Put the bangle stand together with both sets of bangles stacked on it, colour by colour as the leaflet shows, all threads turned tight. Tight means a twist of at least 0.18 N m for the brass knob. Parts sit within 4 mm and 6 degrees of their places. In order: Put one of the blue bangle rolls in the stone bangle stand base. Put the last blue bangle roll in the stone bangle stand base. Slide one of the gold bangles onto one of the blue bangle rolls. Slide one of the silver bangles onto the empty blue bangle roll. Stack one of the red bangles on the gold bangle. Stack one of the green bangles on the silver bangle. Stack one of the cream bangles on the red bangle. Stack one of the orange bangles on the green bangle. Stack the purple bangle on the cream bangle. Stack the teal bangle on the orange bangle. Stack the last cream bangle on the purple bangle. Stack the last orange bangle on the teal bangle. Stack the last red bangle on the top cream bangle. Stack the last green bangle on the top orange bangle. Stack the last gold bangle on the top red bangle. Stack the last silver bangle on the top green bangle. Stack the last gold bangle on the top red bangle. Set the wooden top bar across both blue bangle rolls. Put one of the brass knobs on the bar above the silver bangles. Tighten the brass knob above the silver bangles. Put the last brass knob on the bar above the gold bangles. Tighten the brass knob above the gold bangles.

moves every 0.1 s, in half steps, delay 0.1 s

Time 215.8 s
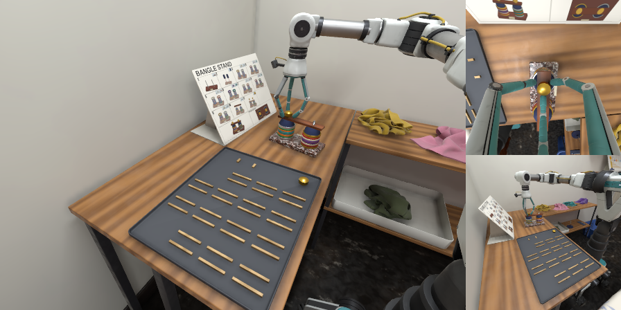C534 R554591456500600500588500548035t500476700i521512699m479512699e642521443

R503498497500338500500
R503498497500338500500
R503496497500338500500e500498500
R503496497500340500500
R501496497500340500500
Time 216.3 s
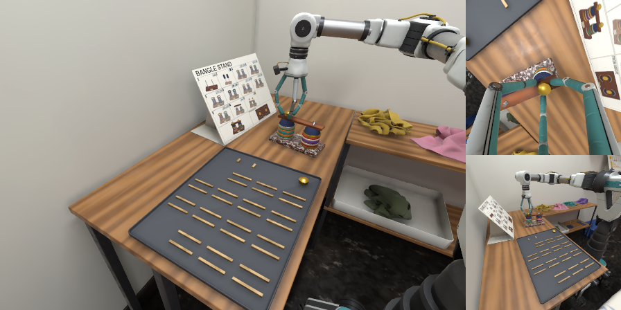C534 R554591455500600500496500600035t500476700i521512699m479512699e642522443

R502496499500352500500t500505500i496498500m504498500
R502498499502376499500
R502498499502412499500t500505500i496498500m504498500
R501498497502450499500t500504500i496498500m504498500
Rt500504499i495497499m505498499
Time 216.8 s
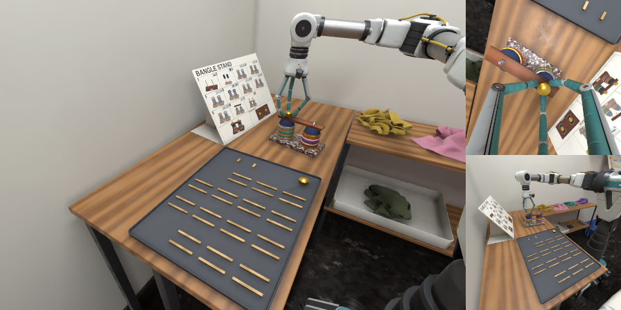C534 R554591456500600500416499555027t500481700i518510699m482510699e643522442

R501498497500492500500t500510496i488493495m513494495
Rt500516494i481488492m520489492
Ri481488492m520489492
hold
R501496497500504500500t500516494i480488491m522489491
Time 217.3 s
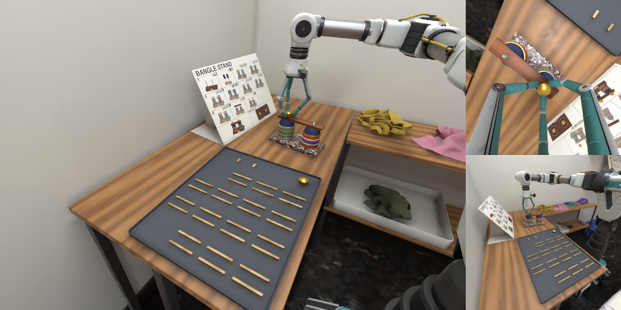C534 R554591456500600500411500546023t500483699i516509699m484509699e643522442

R501496497500524500500t500517494i478487491m523488490
R500496496500550500500
R498496496500588500500t500513496i481490493m519488493e498494501
R498496496500620500500t500510497i483494494m515489494
R498496496500640500500m514489494
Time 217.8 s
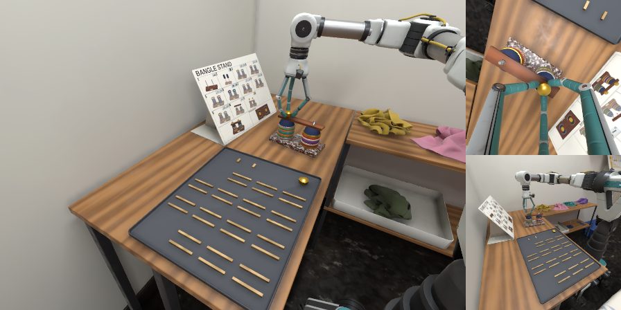C534 R554591456500600500424500565022t500484698i517508699m485510699e643522442

R498496496500650500500
R498496496500652500500
R498496496501654502500
R498496496501654502500t500512496i482493494m516489494e500496500
R499496498501654502500
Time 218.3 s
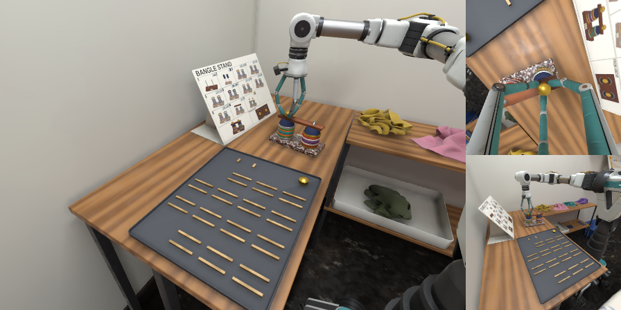C534 R554591455500600500513500599023t500483699i516508699m484510699e642522443

R499496498500654500500t500511497i483494494m515489494
R499496498500654500500
R501496497500654500500t500512496i481494493m516488493
R501496497500650500500t500511496i483494494m515489494
R501496497500640500500e500496500
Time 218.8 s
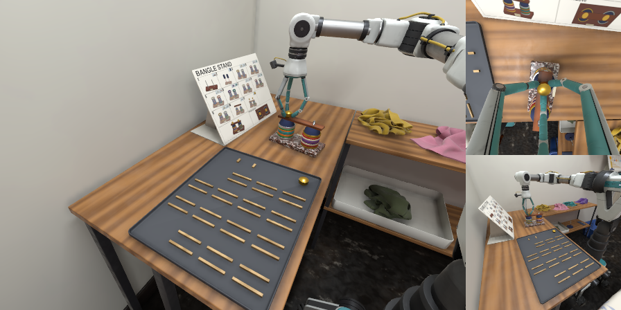C534 R554591456500600500593500536023t500483699i516509699m484509699e642521443

R501496497500624500500t500512496i481494493m516489493
R501496497500604500500t500514495i479493492m519487492
R501496497500586500500t500512497i481494494m516489494
R501496497500576500500t500514496i479493493m519487493
R500496496502572499500t500516495i477491491m521486491
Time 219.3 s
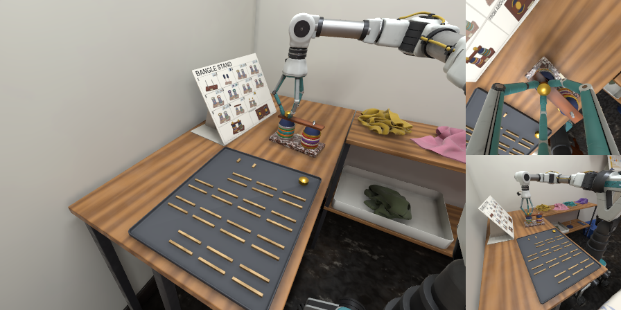C534 R554591456500600500590500455023t500483698i516509699m484509699e642521443

R500496496502570499500t500511497i483495494m515489494
R500496496502568499500
R501496497501568502500t500512496i481494493m516488493
R501496497501570502500t500514495i479493492m519487492
R501496497501570502500t500516494i476492491m521486491
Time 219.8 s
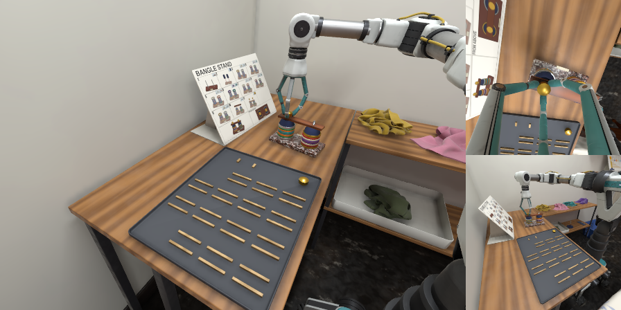C534 R554591456500600500558500419023t500483699i516509699m484509699e642521443

R501496497500570500500t500514496i479493493m519487492e500496500
R500496496500568500500t500515495i476492491m521485491
R500494496500570500500t500516495i475492491m522484490
R502496495500570500500
R503496497500570500500i474494490m521483490
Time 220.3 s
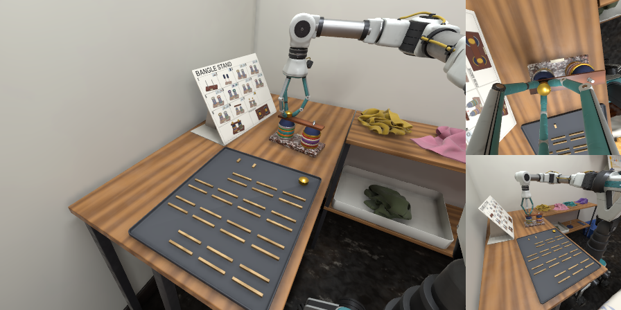C534 R554591456500600500514500401022t500484698i517508699m485510699e642521443

R503496497500570500500i473495490
R503496497500568500500
R501496497500556500500m520481490
R500494496500542500500i472497491m519480490
R500494496500530500500i471499491m518478491
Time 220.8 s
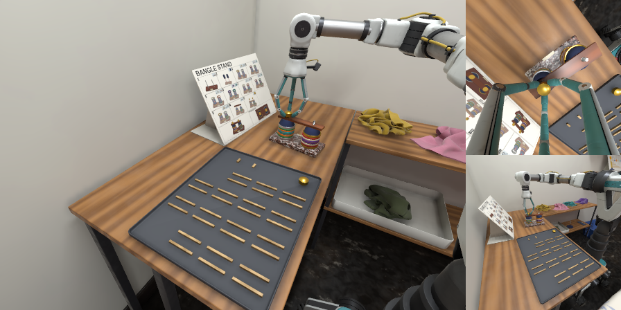C534 R554591456500600500468500405022t500484698i517506698m486512699e642521443

R500494496500526500500
R500496496500524500500i471501490m517477490
R501496497500498500500
Ri470502491m517476490
hold
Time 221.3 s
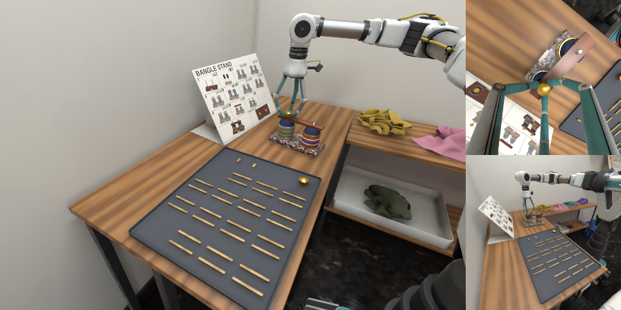C534 R554591456500600500454500411022t500484698i517506698m486512699e642521443

hold
Ri471502490m517475489
Rt500512496i478497493m517484492
Rt500505499i491501498m506492498
Rt500499500i500501500m499500500
Rt500499500i501501500m499500500
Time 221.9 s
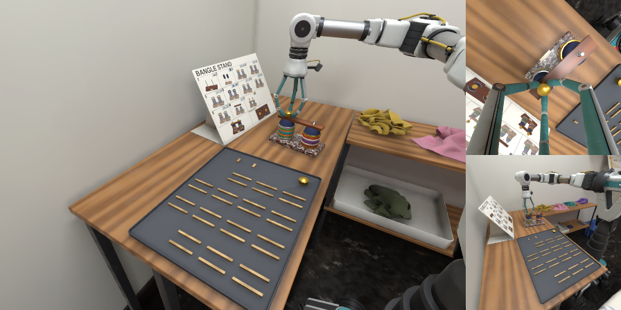C534 R554591456500600500459500409023t500484698i517506699m485512699e642521442

Rt500498500m498500500
Rt500498500i501502500m498500500
Rt500498500i501502500m498500500
hold
Rt500499500i501501500
R500486496t500495500i503503500m497501500
R500470496i503504500
R499446487500498500500t500496500m497500500
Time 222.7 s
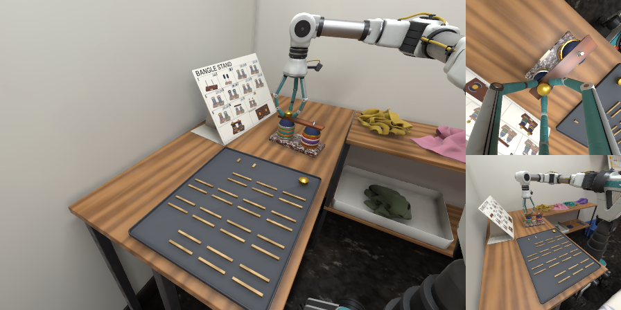C534 R554591456500600500458500409033t500478699i521510699m481513699e642521443

R502430478500492500500
R502438462500472500500
R502458447502448499500
R502486432502428499500
R499504420500418500500
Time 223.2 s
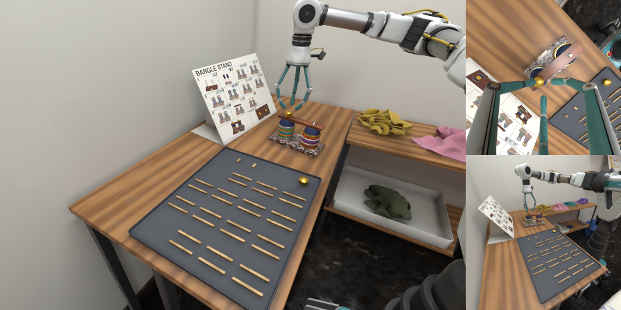C534 R554580452500600500469500405039t500474699i523513699m478513699e642520442

R501516413499412498500
R501520409499412498500e504500500
R500522407499410498500
R500522407500412500500
R501522409498412501500
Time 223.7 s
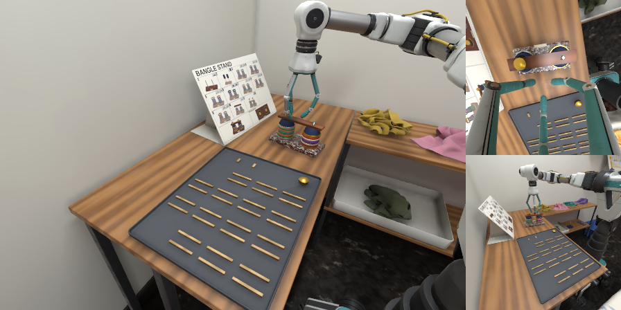C534 R554583435500600501528501404039t500474699i523513699m478513699e642520443

R501522409498412501500
R503520408497412499500
R502522406499410498500
R500522407500410500500
R500522407500412500500e472500505
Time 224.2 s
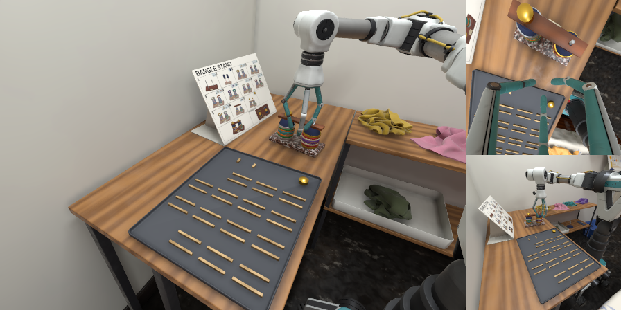C534 R554588417500600501578500438039t500474699i523513699m478513699e638521443

R501522409500412500500e467498505
R501520409500412500500e463498505
R502522410499412498500e459504506
R503526412497412499500e456506503
R503542423497424499500e458512502
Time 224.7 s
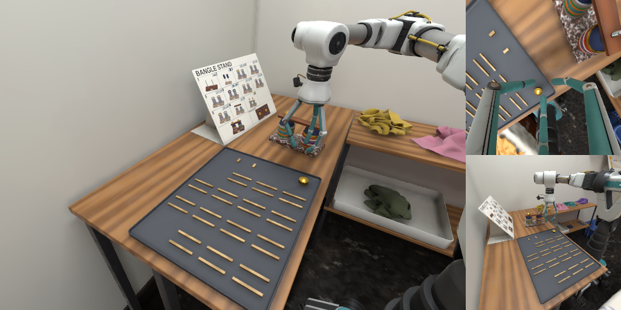C534 R554593400500600501600500495039t500474699i523513699m478513699e630520444

R500556437498440501500
R501560456500462500500
R500552474
R501534487
R502518495
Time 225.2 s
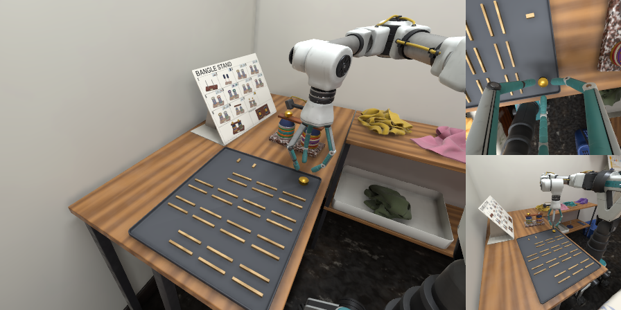C534 R555603388500600501594500534039t500474699i523513699m478513699e621523445

hold
hold
hold
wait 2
R500506496
R500516496
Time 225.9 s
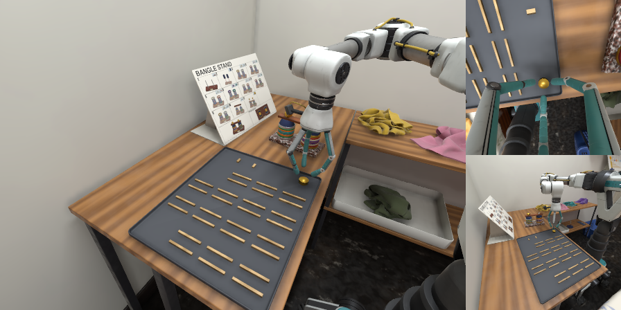C534 R555606388500600501594500534039t500474699i523513699m478513699e621524445

R502534495
R502548495
R502548495
R501538497t500501500i498499500m502498500
R501524497t500507500i493497500m507496500
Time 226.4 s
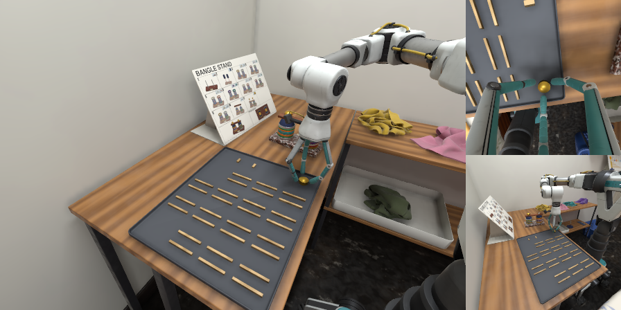C534 R555613387500600501594500534039t500474699i523513699m478513699e620527445

R501514497t500502501i499500500m501499500
Rt500504499i494497498m506496498
Rt500508497i489493496m512493496
Rt500511497i486492496m514492496
hold
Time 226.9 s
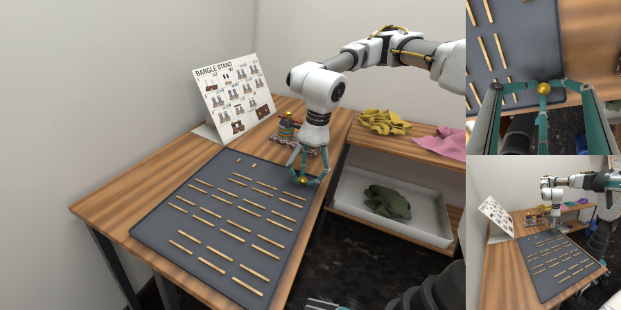C534 R555616387500600501594500534024t500482698i517509698m484508698e620529445

Rm512494496
Rt500507498i487494496
R501490497
R501476497
R502456504500494500500
R505434513500484500500e536468503
R508428525500466500500
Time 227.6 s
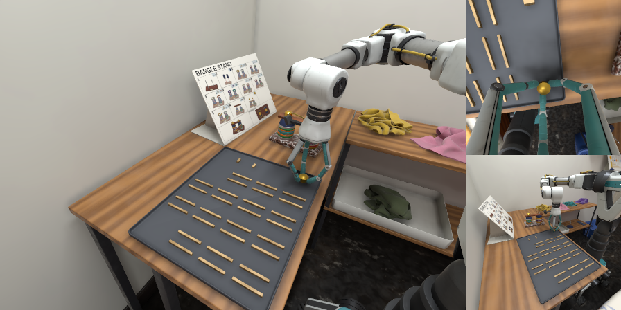C534 R555612388500600501593500536023t500482698i516509698m484508698e620528445

R511434532500444500500
R513448538499426498500m513495496
R516458543499414498500
R515462548500410500500
R517466551500410500500
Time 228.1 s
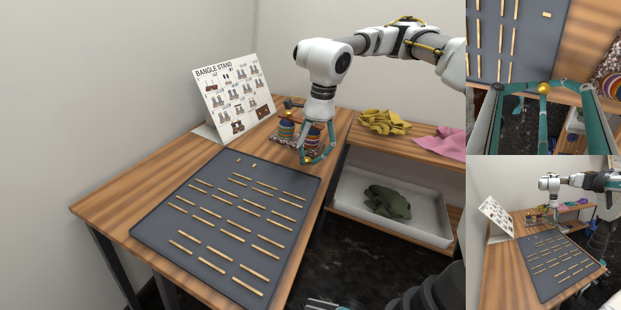C534 R557601395500600500570500571023t500482698i517509698m484508698e629523445

R519466551500410500500
R517466551502410499500
R517466551502410499500e552492489
R517466551502410499500
R518466553502410499500
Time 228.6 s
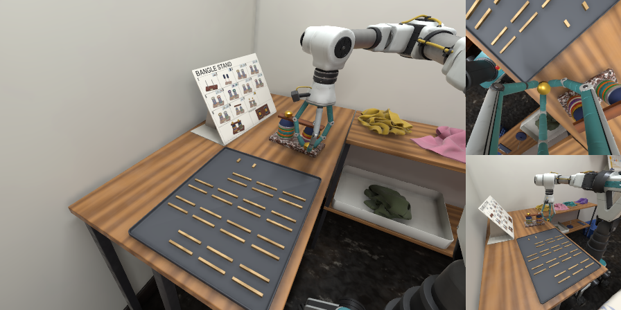C534 R561595406500600500515500599023t500482698i517509698m484508698e640523443

R520464559500410500500
R522462562500410500500
R522462562500410500500
R521466561501410497500
R519472557502410499500
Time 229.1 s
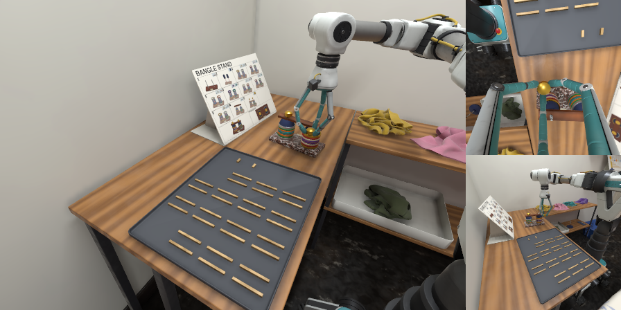C534 R565588418500600500455500589023t500482698i517509698m484508698e650522441

R517478551502412499500
R516482543502414499500
R512486534502426499500
R507492523502442499500
R505496513502464499500m513496496
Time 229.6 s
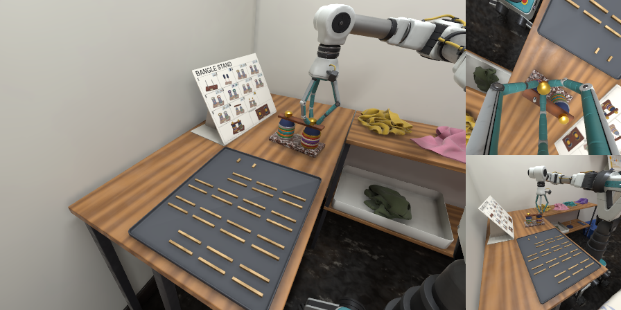C534 R568584428500600500413500550023t500482698i517509698m484508698e655523439

R504496505500480500500
hold
hold
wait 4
R505496507
R512496519
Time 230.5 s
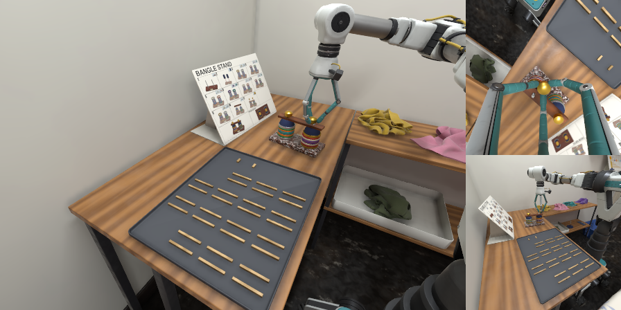C534 R568584430500600500408500539023t500482698i517509698m485509698e656523438

R526498537
R534498551
R533504547t500506499i486494496
R525510533
R513510516
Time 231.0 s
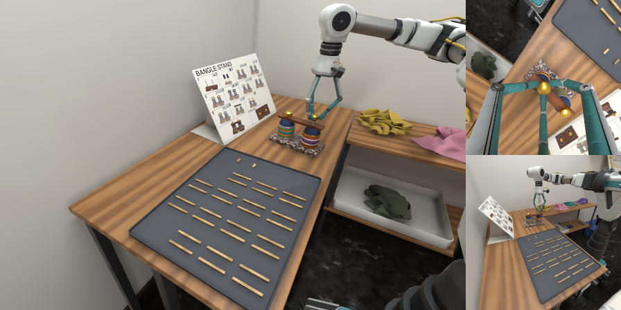C534 R573584437500600500408500539023t500482698i517509698m485509698e661524436

hold
hold
hold
hold
R501500497
R501504497
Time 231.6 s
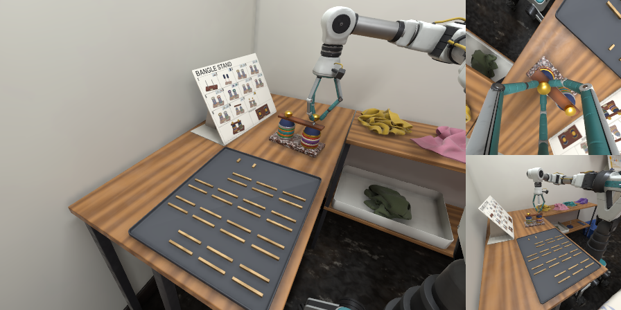C534 R574586439500600500408500539024t500482698i517509699m485509698e662524436

R501508497
R501508497
R501510497i485495495m512495496
R500510496
R500510496
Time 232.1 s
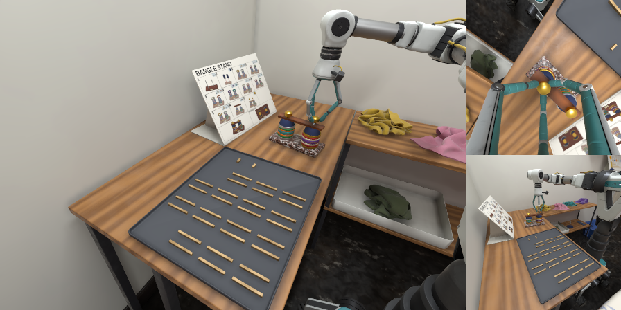C534 R574588439500600500408500539023t500482698i516510699m484509698e663525436

R498508496
hold
R501496497
hold
hold
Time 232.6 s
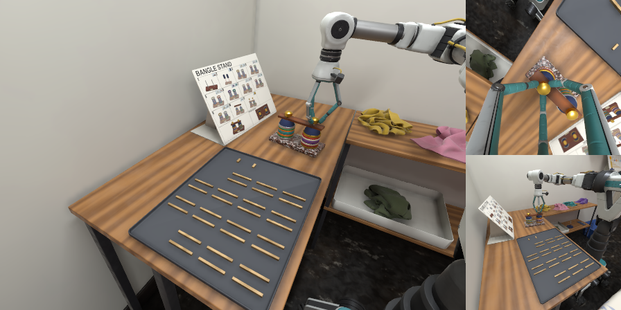C534 R574589439500600500408500539023t500482698i516510698m484508699e663525436

hold
Ri487493496m514496496
hold
R501498497500502500500t500507498i485493495m515495495
R500498496500520500500t500511496i480490492m520492493
R500498496500546500500
R498498496500584500500i479489492m520491493
R498498496500618500500
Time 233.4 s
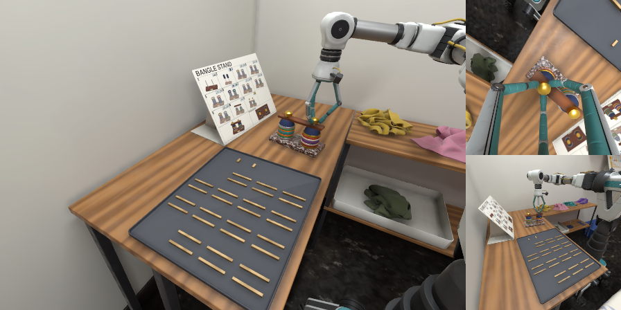C534 R575589439500600500412500547023t500483698i516509698m485509699e663525435

R498498496500644500500
R498498494500656500500i479490492
R498498494500660500500
R498498496500660500500
R498498496500660500500
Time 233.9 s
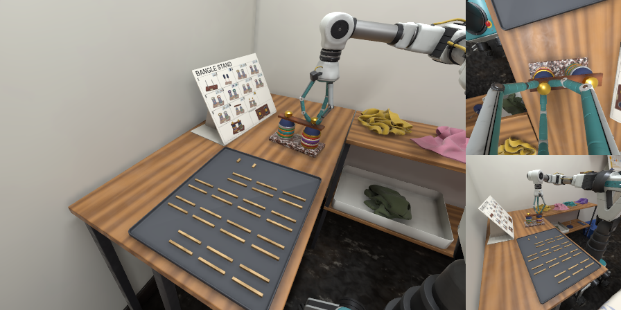C534 R574589439500600500485500599023t500483698i516509698m485509699e662525436

R498498496502660499500
R497498497502660499500
R497498497503660501500
R499498498501660502500
R499498498501660502500
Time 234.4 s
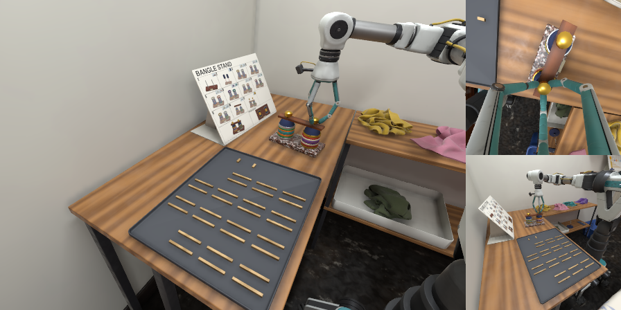C534 R574589439501600500581499558023t500483698i516509698m485509699e662525436

R499498498501662502500
R500498500500662500500
R500498500500662500500
R500498500500660500500
R502498499500660500500
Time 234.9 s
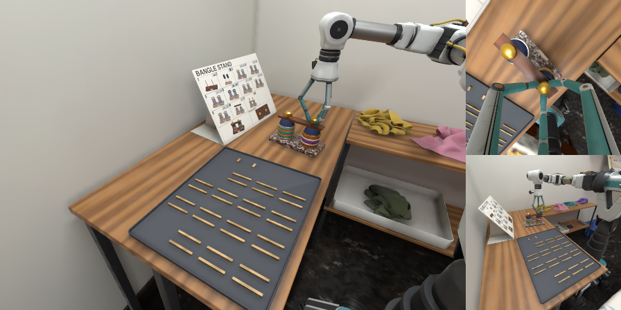C534 R574589439500600500588500453023t500483698i516509698m485509699e662525436

R502498499501660502500
R501498497501660502500i478491492
R501498497500660500500
R501498497500660500500
R501498497500662500500
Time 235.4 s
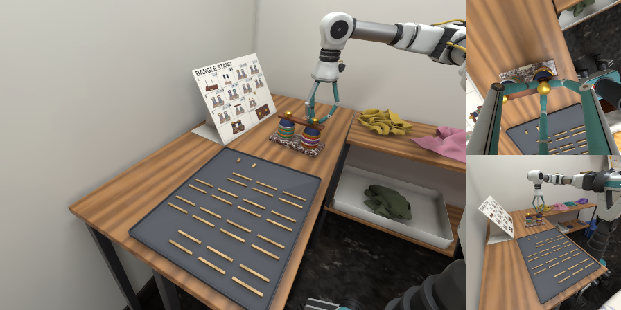C534 R574589440500600500498500400023t500483698i516509698m485509699e662525436

R503498497500662500500
R503498497500660500500t500509497i481493493m517492494
R502498495500640500500t500504499i492497498m507497498
R500498496500614500500t500499500i501500500m500501500
R500498496500556500500t500499500m499501500
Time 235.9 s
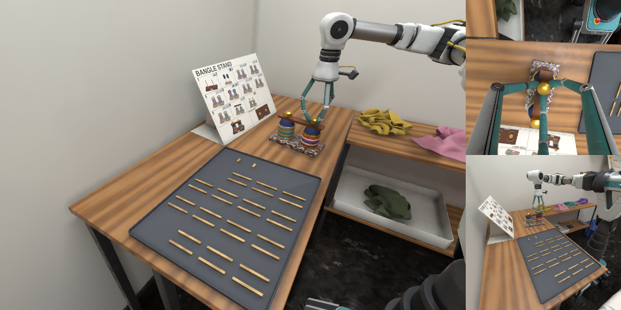C534 R574589440500600500410500456023t500482698i516509698m484509699e662525436

R500498496500496500500t500499500i501501500m499501500
R501498497500432500500t500499500i501502500m499500500
R499498498500386500500
R499498498500356500500
R499498498500344500500
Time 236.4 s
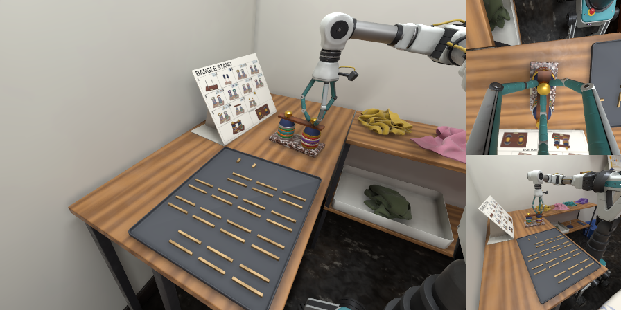C534 R574590440500600500412500453029t500480698i519511699m482510699e663525436

R498496496502340499500
R498496496502340499500t500499500i501500500m498501500
R498496496500340500500t500498500
R498498496500338500500m498501500
R498498496500338500500t500498501i501501501m499501500
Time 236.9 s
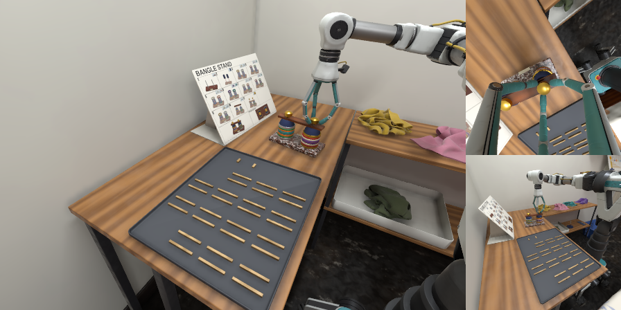C534 R574590440500600500501500400031t500479698i520511699m480511699e662526436

R498498496500338500500
R498496496500340500500t500499501e502498499
R500498496500340500500
R500496496500340500500t500499500
R500498496500338500500
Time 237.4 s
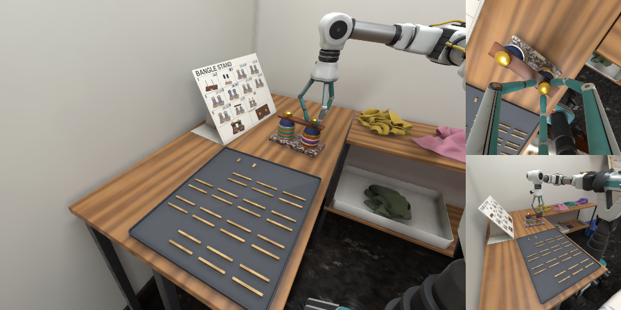C534 R574590439500600500590500457035t500476699i521512700m480512699e662526436

R500498496500338500500
R501498497500338500500
R503496497500340500500
R503496497500340500500
R503496497500340500500
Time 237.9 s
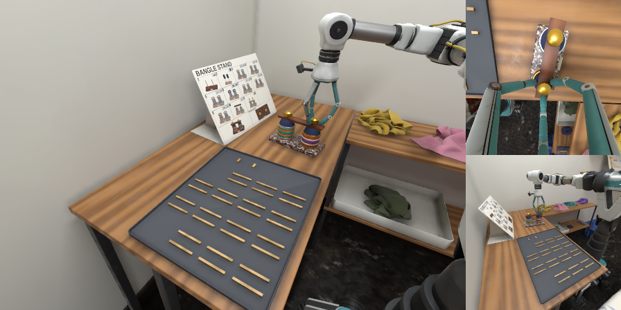C534 R574590439500600500579500562035t500475699i521512700m480512699e662526436

R503498497500338500500
R501498497500338500500
R501498497500338500500
R501498497500338500500
R501496497500340500500t500501500i498499500m501500500
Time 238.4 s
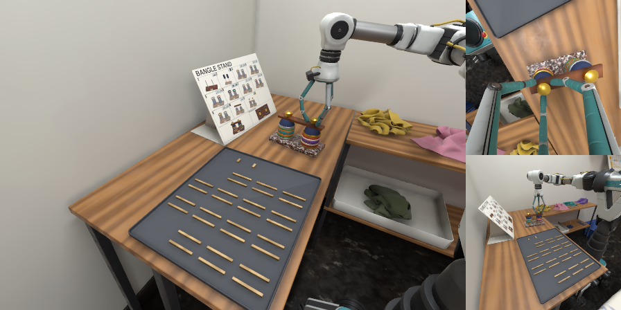C534 R574590439500600500479500598035t500475699i521512700m480512699e662526436

R503496497500360500500t500504500i496497500m504498500
R501496497500386500500t500504500i496497500
R501498497500424500500t500504500i495497500m503498500
Rt500504500m499500500
Rt500501500i497498499m503499500
